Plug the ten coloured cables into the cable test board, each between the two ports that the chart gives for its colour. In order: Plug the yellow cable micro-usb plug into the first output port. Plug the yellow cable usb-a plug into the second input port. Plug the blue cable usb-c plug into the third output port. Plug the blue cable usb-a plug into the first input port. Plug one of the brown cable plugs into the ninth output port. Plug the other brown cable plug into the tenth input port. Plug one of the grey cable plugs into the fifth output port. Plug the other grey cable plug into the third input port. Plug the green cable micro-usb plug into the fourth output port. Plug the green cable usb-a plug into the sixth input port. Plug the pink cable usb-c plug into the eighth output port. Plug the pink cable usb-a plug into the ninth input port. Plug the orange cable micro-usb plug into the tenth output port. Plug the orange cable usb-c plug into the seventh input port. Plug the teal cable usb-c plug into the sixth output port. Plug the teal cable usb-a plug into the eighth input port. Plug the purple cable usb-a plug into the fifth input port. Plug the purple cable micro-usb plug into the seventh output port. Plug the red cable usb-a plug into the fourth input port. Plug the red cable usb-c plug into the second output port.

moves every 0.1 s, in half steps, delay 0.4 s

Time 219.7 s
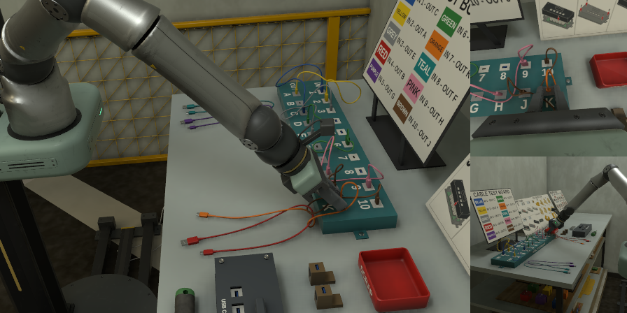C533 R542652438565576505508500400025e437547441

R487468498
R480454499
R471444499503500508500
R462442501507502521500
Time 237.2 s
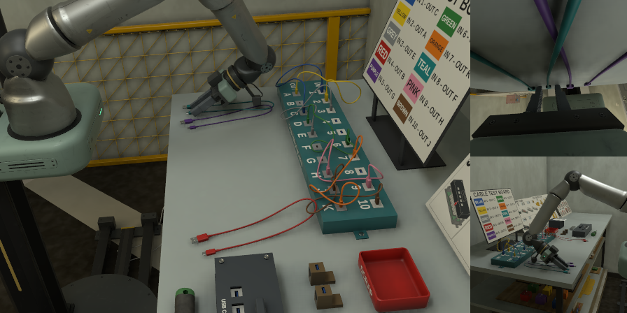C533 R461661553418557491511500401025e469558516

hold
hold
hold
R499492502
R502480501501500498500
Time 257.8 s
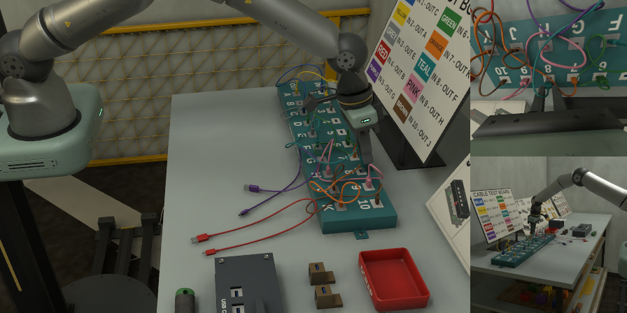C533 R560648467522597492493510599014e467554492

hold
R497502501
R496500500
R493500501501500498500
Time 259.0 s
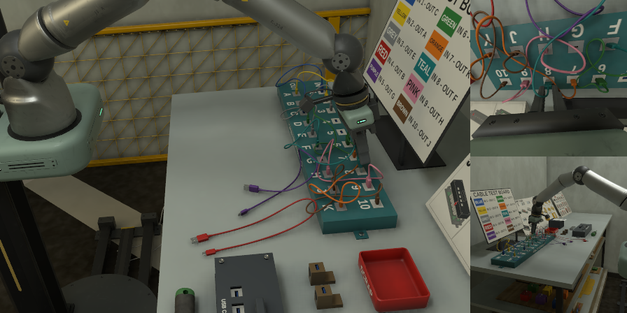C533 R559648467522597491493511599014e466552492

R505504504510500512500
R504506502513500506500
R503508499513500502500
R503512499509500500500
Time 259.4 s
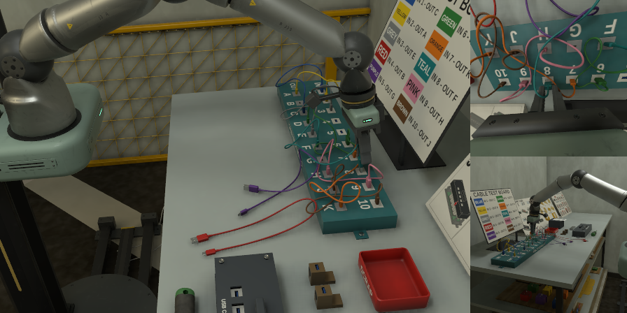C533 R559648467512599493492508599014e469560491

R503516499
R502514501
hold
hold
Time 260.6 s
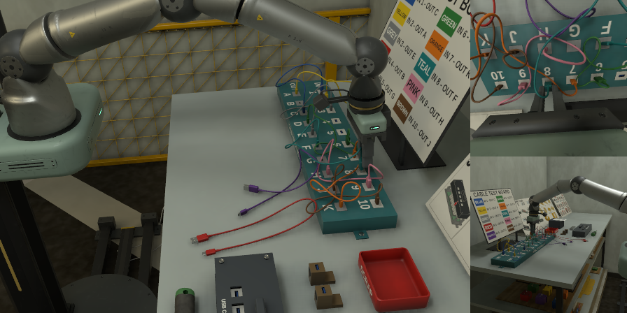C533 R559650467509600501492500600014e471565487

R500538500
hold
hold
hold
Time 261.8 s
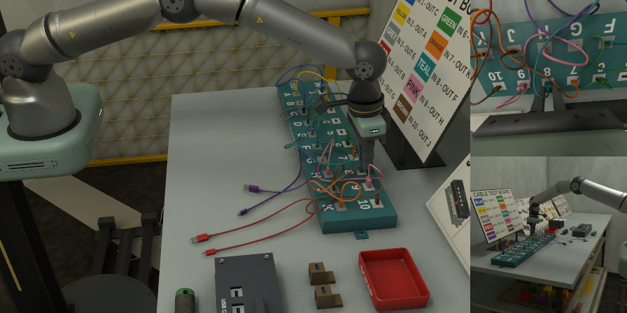C533 R560651467509600501492500600014e471565487

hold
hold
R502498501500500500514
hold
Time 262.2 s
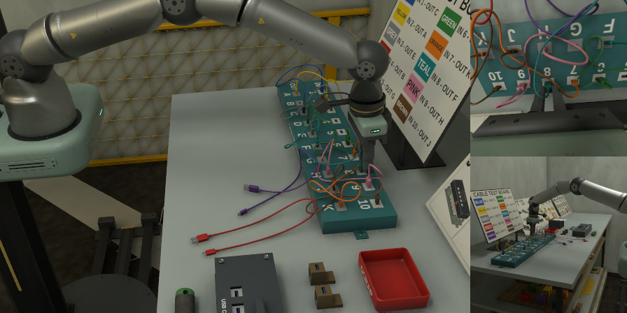C533 R560651467508600501492500600014e471566487

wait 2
R498494499
R498482499
R498466499
R496452498500498500500e487472494
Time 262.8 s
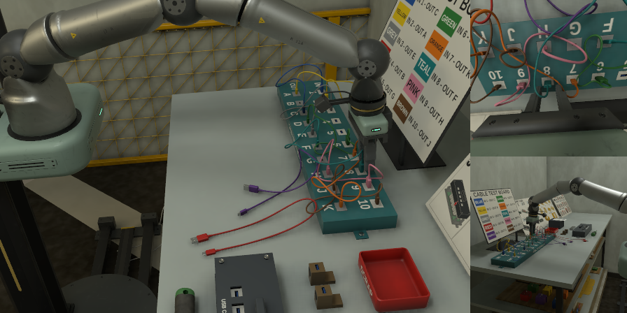C533 R560651467508600501492500600028e471566487

R494444499500490500500
R487446498498480504500
R480456499496462507500
R475462497497446510500
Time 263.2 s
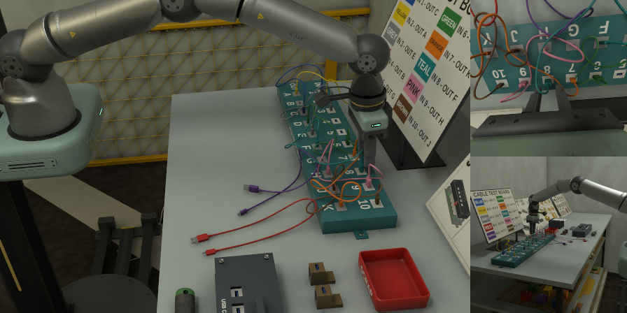C533 R560644467508600501491500600028e470562487

R470470494498436513500
R469474496497430514500
R467474495499426515500
R466476497502426514500
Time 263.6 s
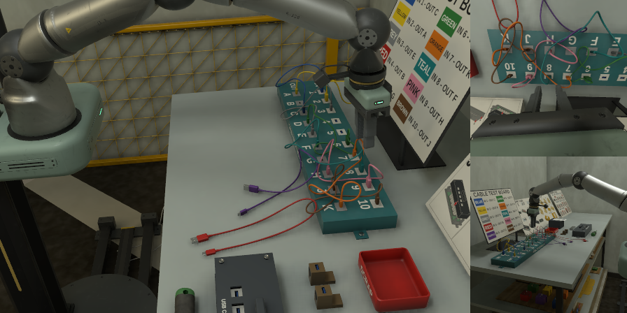C533 R556634466504600501465501594028e467556486

R467480495505428513500
R467484495506428514500
R465492494508426515500
R467500495510426516500
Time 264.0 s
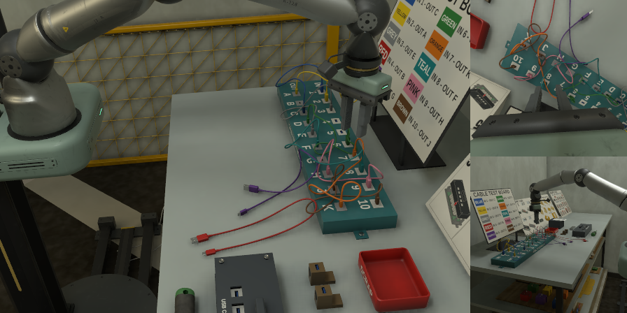C533 R549629465494600499425496567028e465553484

R467504495513428515500
R467506495514430516500e494502479
R466504497514430516500
R467506495517428515500
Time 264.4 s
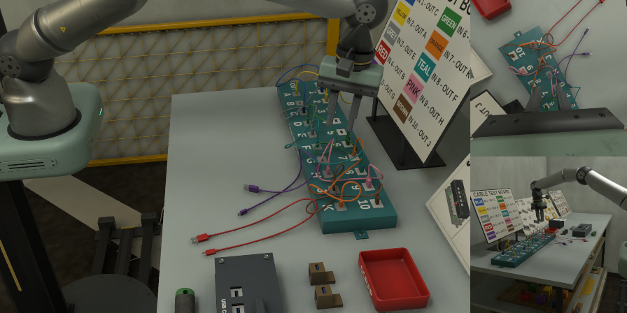C533 R541626464483599498402483510028e464551482

R467506495519430516500
R468504493522430515500
R468504498523430516500
R466504497525432517500
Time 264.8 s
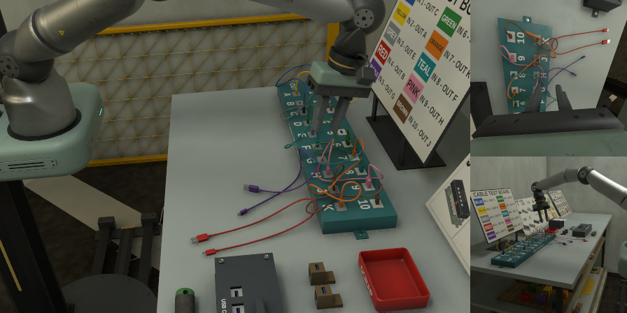C533 R534627463473596497414474456028e463551478

R467506495527434518500
R467506495528434516500
R470504497527438513500
R473502496525446512500
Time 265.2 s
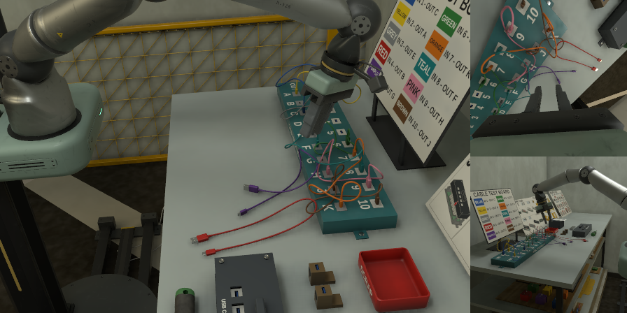C533 R527628462464593497446477419028e461551475

R482502496520462510500
R488502497513478506500e500506487
R496502500505488504500e499506493
hold
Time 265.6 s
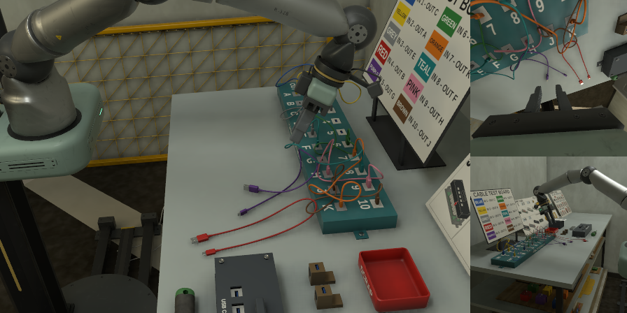C533 R521629461455589496493492401028e460551472

R501500503500500500500
hold
R498502499500502500503
R494512499503508504500
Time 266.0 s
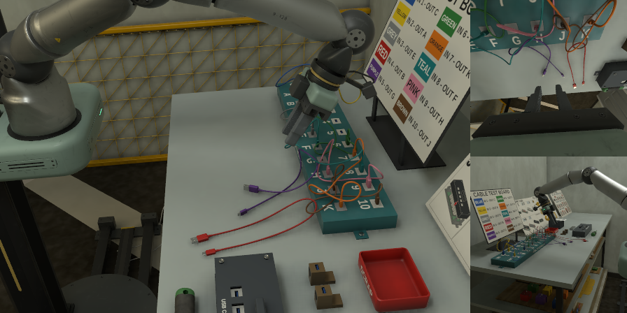C533 R519629461452588495509500400028e460552470

R485526499503516508500
R473546500504530515500
R463562502506540521500
R460572500505544527500
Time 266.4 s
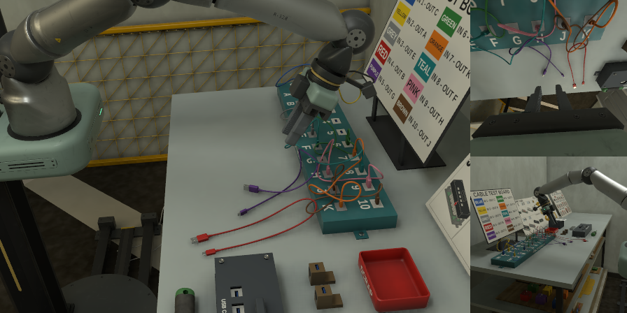C533 R518630461451587497506501400031e460553470

R460568500504542529500
R470552501503532521500
R482532500502520514500
R493514501
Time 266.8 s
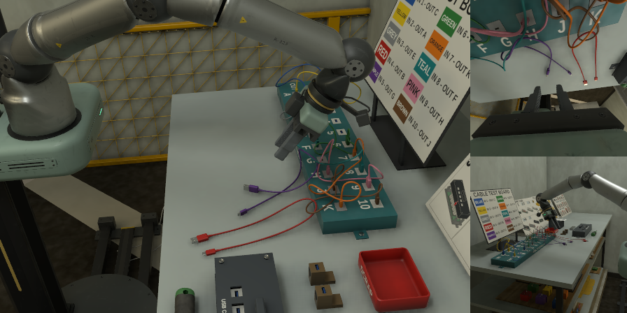C533 R512641461442581512483503401031e463562465

R497504501
R498498499500500500500
R500500500
hold
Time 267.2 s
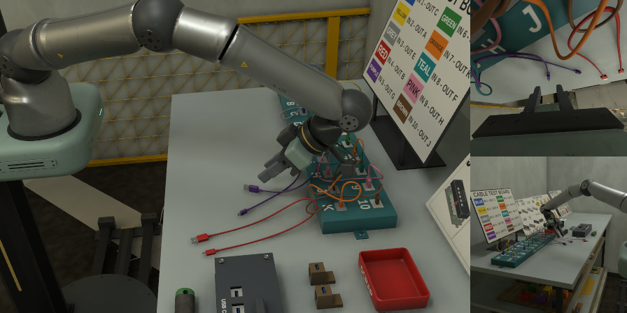C533 R506651461435571526463500407031e465570462

hold
R491496505500504500497
R482496509500508500500
R480508510500510500500
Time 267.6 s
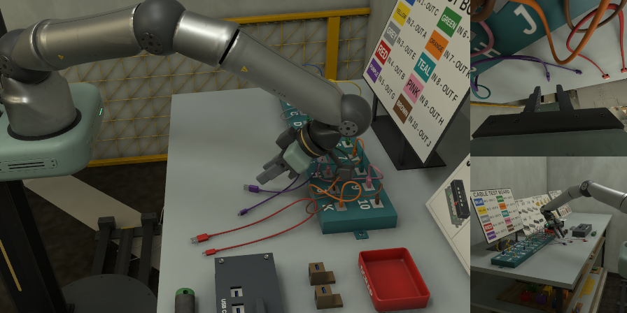C533 R506651461434571527462500407031e465570462

R485526508500508500500
R491534505
R497534501
R500524500
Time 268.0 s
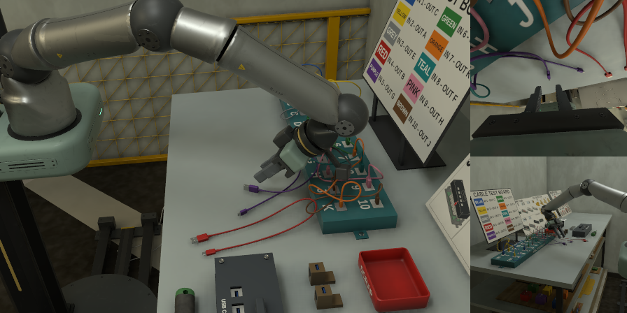C533 R503650462436571529459500409028e463567460

R500514500
hold
hold
hold
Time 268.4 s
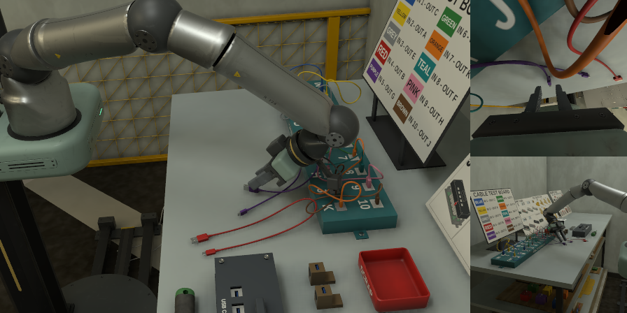C533 R502657463436571531457500410028e463570460

R500500500500500500497
R500500500500500500496
R500500500500500500497
hold
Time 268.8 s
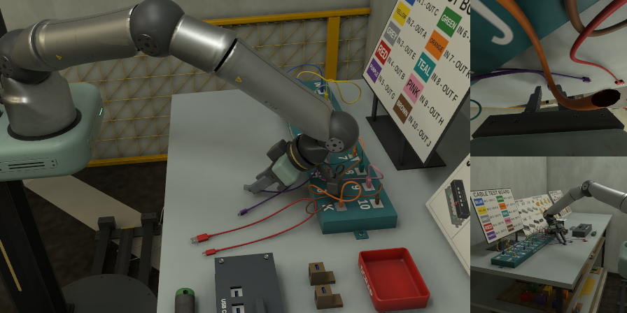C533 R502658463436571531457500410028e463570460

R500500500500500500497
hold
R500500500500500500497
hold
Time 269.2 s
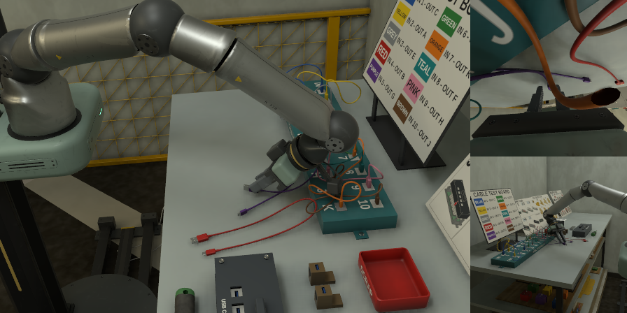C533 R502658463436571531457500410022e463570460

R500500500500500500497
hold
R500500500500500500497
hold
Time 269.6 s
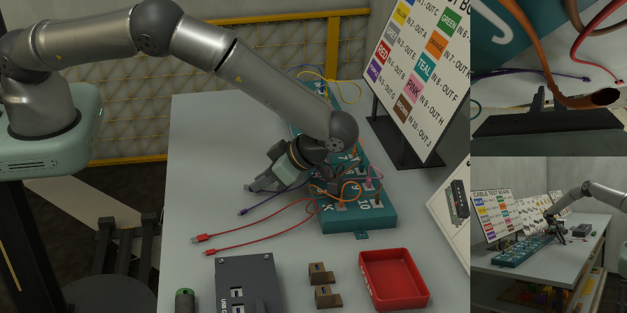C533 R502658463436571531457500410016e463570460

R500500500500500500497
hold
hold
R500504500
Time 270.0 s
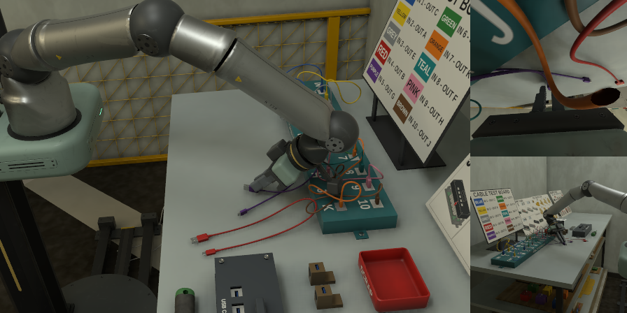C533 R502658463436571531457500410010e463570460

R500508500
R500514500
R500520500
R500522500500500500496
